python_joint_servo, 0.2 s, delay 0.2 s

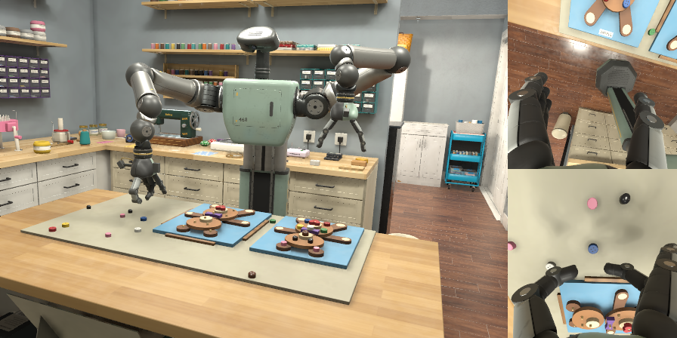R joints 108 32 -126 81 -66 19 -39, 614 -268 935, 0 1 -100, -100 6 0, 36, tips 0 -29 128, 23 100 132, 0 24 131, -23 102 129. L joints 167 60 -145 130 -84 35 -125, 373 350 1133, 0 0 -100, 0 -100 0, 126, tips 0 76 145, 23 -74 147, 0 -74 147, -23 -74 147. Torso joints 743. Base. Camera 1864 349 1324, -96 -20 -19, -21 98 4
right.servo_j([1.891, 0.561, -2.199, 1.410, -1.154, 0.340, -0.679])
right.gripper.move(0.036)
right.move_thumb(0.000, -0.029, 0.128)
right.move_index(0.023, 0.100, 0.132)
right.move_middle(0.000, 0.024, 0.131)
right.move_ring(-0.023, 0.102, 0.129)
left.servo_j([2.916, 1.049, -2.528, 2.272, -1.471, 0.602, -2.188])
left.gripper.move(0.126)
left.move_thumb(0.000, 0.076, 0.145)
left.move_index(0.023, -0.074, 0.147)
left.move_middle(0.000, -0.074, 0.147)
left.move_ring(-0.023, -0.074, 0.147)
torso.move(0.743)
base.move(0.000, 0.000, 0.000)

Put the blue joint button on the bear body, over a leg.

right.servo_j([1.817, 0.558, -2.209, 1.386, -1.093, 0.293, -0.702])
right.gripper.move(0.032)
right.move_thumb(0.000, -0.025, 0.129)
right.move_index(0.023, 0.103, 0.129)
right.move_middle(0.000, 0.024, 0.130)
left.servo_j([2.917, 1.048, -2.527, 2.273, -1.471, 0.603, -2.187])
